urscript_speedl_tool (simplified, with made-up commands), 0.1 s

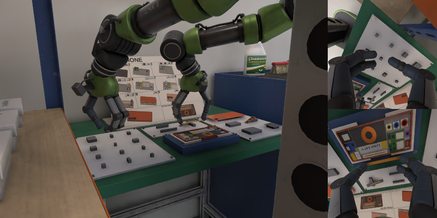R 89 204 750, -3 100 4, -94 -2 -34, 69, tips 0 -43 145, 12 46 146, -12 40 146. L -151 186 572, 0 100 0, -84 0 55, 22, tips 0 20 130, 12 -19 131, -12 -19 131. Base. Camera 271, 0 23 97, 100 2 0

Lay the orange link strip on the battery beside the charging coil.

right: speedl(in_tool([0.058, -0.037, 0.017, 0.00, 0.00, 0.00]), a=5)
right: rq_move(122)
right: set_thumb([0.000, 0.000, 0.000])
right: set_index([0.000, 0.000, 0.000])
right: set_middle([0.000, 0.000, 0.000])
left: speedl(in_tool([0.000, 0.000, 0.000, 0.00, 0.00, 0.00]), a=5)
left: rq_move(210)
left: set_thumb([0.000, 0.000, 0.000])
left: set_index([0.000, 0.000, 0.000])
left: set_middle([0.000, 0.000, 0.000])
set_base([0.000, 0.000, 0.00])
